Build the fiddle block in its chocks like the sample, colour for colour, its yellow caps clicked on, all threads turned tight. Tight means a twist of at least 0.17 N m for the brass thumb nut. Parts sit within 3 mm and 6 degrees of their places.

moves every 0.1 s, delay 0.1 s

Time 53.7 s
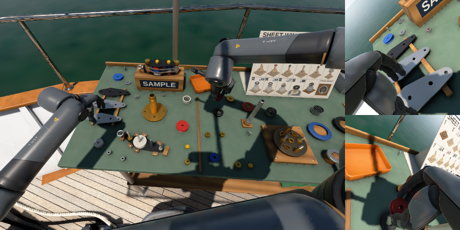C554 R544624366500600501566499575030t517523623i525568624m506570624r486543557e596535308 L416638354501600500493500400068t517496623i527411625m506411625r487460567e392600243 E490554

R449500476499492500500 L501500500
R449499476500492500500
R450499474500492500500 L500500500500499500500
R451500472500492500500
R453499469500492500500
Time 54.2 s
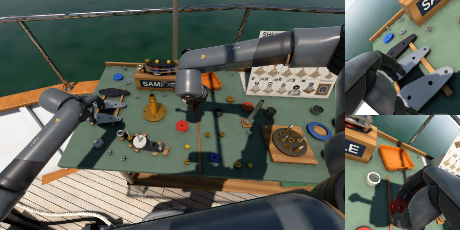C554 R517624353500600501554499584030t517523623i525568624m506570624r486543557e581538317 L417638354500600500494500400068t517496623i527411625m506411625r487460567e392600243 E490554

R454499467500493500500
R456499466499493500500
R457500464499493500500
R457500463500492501500
R458499463500493501500
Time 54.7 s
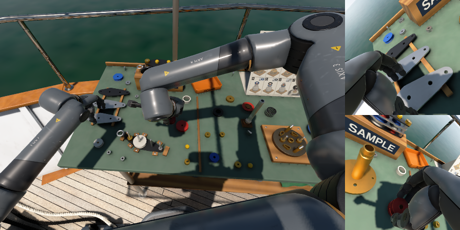C554 R495624336500600500544500590030t517523623i525568624m506570624r486543557e566541322 L416638354500600500494500400068t517496623i527411625m506411625r487460567e392600243 E490554

R461498464500493500500
R465498468500494500500
R477506478500496500500t501516496i500493499m500492498
R490513490
R498511497t501517496i499492499
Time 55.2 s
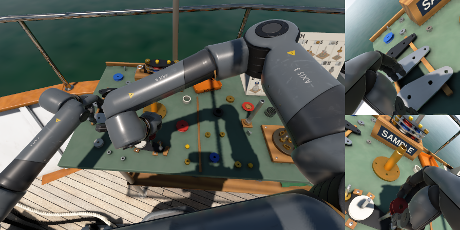C554 R478625321500600501534499594030t517523623i525568624m506570624r486543557e547544324 L417638354500600500494500400068t517496623i527411625m506411625r487460567e393600244 E490554

Ri499492498
hold
R500500500
hold
R500503500 L500501500
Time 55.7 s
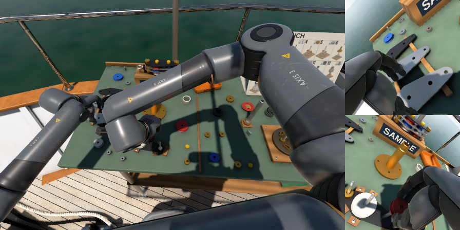C554 R477627320500600501534499594029t516523623i525568625m506570625r486543557e545546324 L416638354500600500493500400068t517496623i527411625m506411625r487460567e392600243 E490554

R500505500 L500502500
R499505499 L501502500
R499505499 L501502499
R500505499 L500503499
R501505500 L500504500
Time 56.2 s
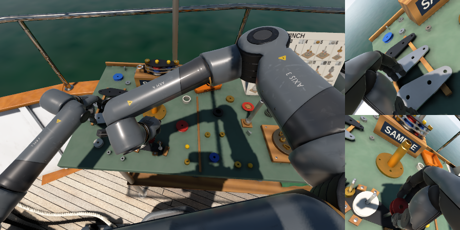C554 R477630320500600501534499594029t516523623i525568625m506570625r486543557e544547324 L417639354500600500494500400068t517496623i527411625m506411625r487460567e393600243 E490554

R502505501 L501504500
R501506501 L501504500
R500505500 L501505499500499500500
R500503500 L501506499
L501506499
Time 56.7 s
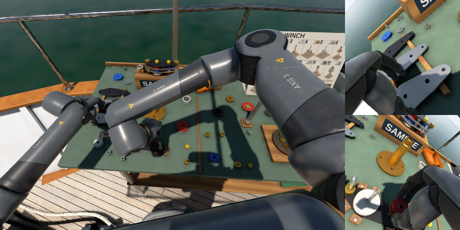C554 R477632320500600500534500594029t516523623i525568625m506570625r486543557e544549324 L417642354500600500494500400068t517496623i527411625m506411625r487460567e393601243 E490554

L500505500
L500504500
L500504500
L500505500
L500505500
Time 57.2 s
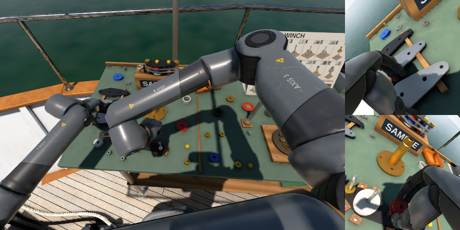C554 R478632320500600500534500594029t516523623i525568625m506570625r486543557e544549324 L417645354500600500494500400068t517496623i527411625m506411625r487460567e394602242 E490554

L500505500
L500505500
L500504500
hold
hold
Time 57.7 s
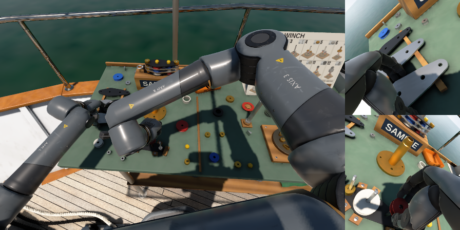C554 R478632321500600501534499594029t516523623i525568625m506570625r486543557e544549324 L417646354500600501494501400068t517496623i527411625m506411625r487460567e394602242 E490554

hold
R500508500 L500500500t500494500i500504500m500504500
R500517500 L500497500i500505500m500505500
R499523500 L500497500t500494500i500505500m500505500
R499524500 Lt500495500i500505500m500505500
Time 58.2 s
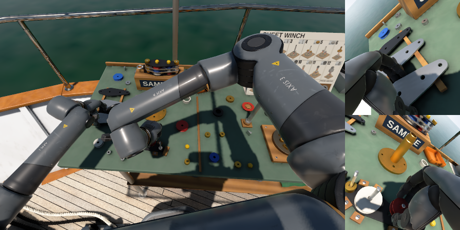C554 R478637320500600500534499594029t516523623i525568625m506570625r486543557e543551324 L417646354500600501494501400059t517491623i527415625m506415625r487460567e394602242 E490554

R500521500 Lt500496500i500505500m500505500
R500515500 Lt500501500i500505500m500500499
R500509500t503517496m500491497 Li500505500m500499500
Lt500495500i500501500m500502500
Lt501486499i500503499m500506499r500500498
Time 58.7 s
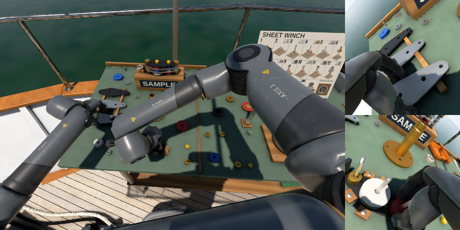C554 R478646320500600500534500594029t516523623i525568625m506570624r486543557e541556323 L417646354500600500494500400056t516491623i526421625m506416625r487460567e394602242 E490554

Lt502480498i500506499m500509498r500500497
Lt501481498i499509499m500510498r500500497
Lt501481497i499510499m500511498r500500497
Lr500500497
Lr500500497
